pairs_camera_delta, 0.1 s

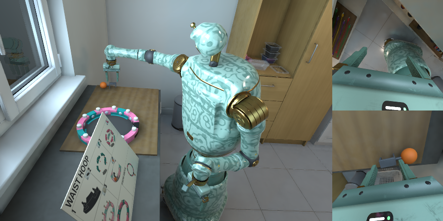R -392 -225 1514, -8 84 54, -99 0 -16, 60. L 132 400 955, -8 83 55, -45 -52 73, 110. Base. Camera 1533, 8 -83 -54

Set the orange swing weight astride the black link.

R: position x=-1 y=+4 z=+4 rotation rx=+0.0 ry=+0.4 rz=+0.3 | L: position x=+0 y=+0 z=+0 | base forward=+0 left=+0 turn_left=+0.0
